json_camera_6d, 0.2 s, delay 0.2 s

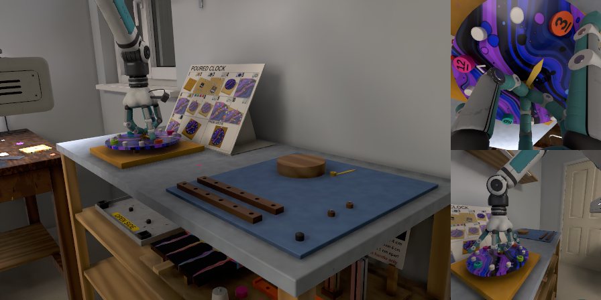R -261 -52 1208, 5 97 24, -99 8 -13, 2, tips 0 -8 130, 105 -35 136, 6 7 130, -6 7 130, -107 -35 134. Base. Camera 295, -4 -97 -24
{"arm": {"position": [-0.261, -0.052, 1.208], "rotation": [0.141, 0.236, -0.962, -0.989, 0.079, -0.126], "gripper": 0.002, "thumb": [0.000, -0.008, 0.130], "index": [0.105, -0.035, 0.136], "middle": [0.006, 0.007, 0.130], "ring": [-0.006, 0.007, 0.130], "little": [-0.107, -0.035, 0.134]}, "base": [0.000, 0.000, 0.000]}

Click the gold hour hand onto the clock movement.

{"arm": {"position": [-0.261, -0.040, 1.210], "rotation": [0.141, 0.231, -0.963, -0.989, 0.077, -0.126], "gripper": 0.000, "thumb": [0.000, -0.004, 0.128], "index": [0.104, -0.034, 0.137], "middle": [0.003, 0.004, 0.129], "ring": [-0.003, 0.004, 0.128], "little": [-0.103, -0.034, 0.137]}, "base": [0.000, 0.000, 0.000]}
